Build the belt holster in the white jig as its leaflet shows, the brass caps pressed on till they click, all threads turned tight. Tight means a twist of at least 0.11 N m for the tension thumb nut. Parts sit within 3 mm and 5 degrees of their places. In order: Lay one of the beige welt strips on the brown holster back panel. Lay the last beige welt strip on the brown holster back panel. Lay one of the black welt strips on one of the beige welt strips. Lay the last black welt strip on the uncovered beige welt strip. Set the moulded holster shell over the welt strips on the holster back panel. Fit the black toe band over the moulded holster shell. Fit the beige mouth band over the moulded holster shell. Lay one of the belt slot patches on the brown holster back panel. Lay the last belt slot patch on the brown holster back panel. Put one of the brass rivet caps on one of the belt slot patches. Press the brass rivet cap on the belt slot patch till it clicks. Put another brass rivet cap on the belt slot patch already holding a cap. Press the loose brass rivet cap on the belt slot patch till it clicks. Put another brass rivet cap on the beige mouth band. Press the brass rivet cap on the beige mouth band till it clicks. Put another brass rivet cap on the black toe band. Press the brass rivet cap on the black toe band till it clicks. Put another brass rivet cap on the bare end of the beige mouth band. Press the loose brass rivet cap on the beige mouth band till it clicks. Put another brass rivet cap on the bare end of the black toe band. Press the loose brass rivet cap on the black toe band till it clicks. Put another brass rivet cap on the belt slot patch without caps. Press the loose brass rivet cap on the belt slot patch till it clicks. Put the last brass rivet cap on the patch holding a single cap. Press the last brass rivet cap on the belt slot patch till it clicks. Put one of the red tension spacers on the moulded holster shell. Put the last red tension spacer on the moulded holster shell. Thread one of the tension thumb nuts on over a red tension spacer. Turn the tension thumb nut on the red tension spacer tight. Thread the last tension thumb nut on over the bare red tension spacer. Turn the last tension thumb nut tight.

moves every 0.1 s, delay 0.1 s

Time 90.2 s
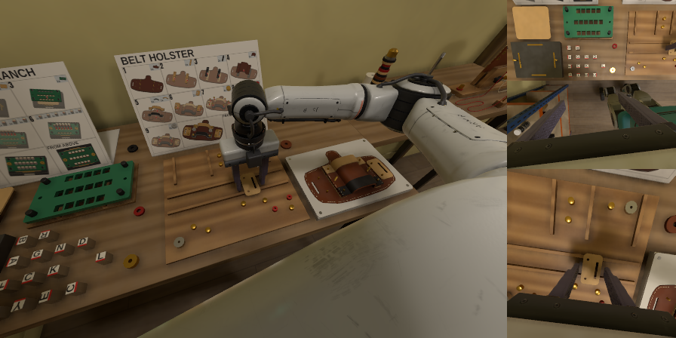C552 R501619327500600500595500531060e576553327 L409546249500600500590500544128e379512189 E475552

R500500500500500500460
R500500500500500500490
R500500500500500500490
R500497500500500500490
R500493500
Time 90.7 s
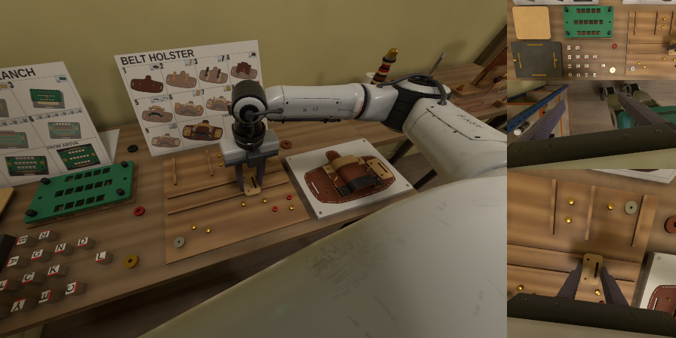C552 R501619327500600500595500531044e576553327 L409546249500600500590500544128e379512189 E475552

R500486500
R500477500500499500500
R503472500500489500500
R509472500500473500500
